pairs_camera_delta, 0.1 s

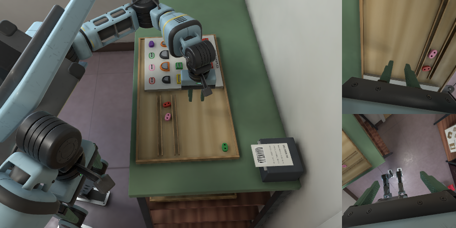R -179 158 621, 2 57 82, -27 79 -55, 110. L 90 -59 1053, 2 57 82, -100 3 0, 31. Base. Camera 907, -2 -57 -82

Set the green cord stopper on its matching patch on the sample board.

R: position x=+0 y=+0 z=+0 | L: position x=+32 y=+49 z=-30 rotation rx=-0.4 ry=+0.5 rz=+0.3 | base forward=+0 left=+0 turn_left=+0.0
